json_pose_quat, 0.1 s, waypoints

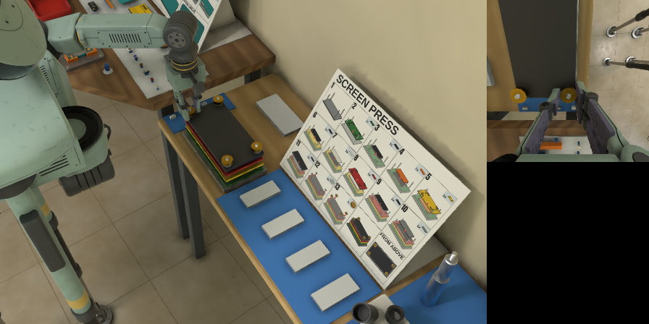R 546 144 103, 0 0 -100, -100 1 0, 25. Camera 154 -799 1099, 32 55 -77, 86 -51 -1
{"arm": {"position": [0.546, 0.144, 0.103], "rotation": [0.001, -0.703, 0.712, -0.001], "gripper": 0.025}}

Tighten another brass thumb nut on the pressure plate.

{"arm": {"rotation": [0.001, -0.411, 0.912, -0.002], "gripper": 0.014}}
